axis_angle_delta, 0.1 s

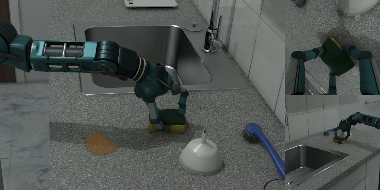R 183 603 27, -1 43 -90, 3 -90 -43, 60, tips 0 -37 152, 33 19 152, -34 19 152. Camera 1184 326 705, -84 17 -51, 17 98 5

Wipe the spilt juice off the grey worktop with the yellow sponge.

position: 1.8 -4.4 -0.2; rotation: -0.97 0.25 -0.01 1.1; gripper: 4.2; thumb: 0.0 0.4 -0.1; index: -0.6 -0.4 -0.1; middle: 0.6 -0.4 -0.1
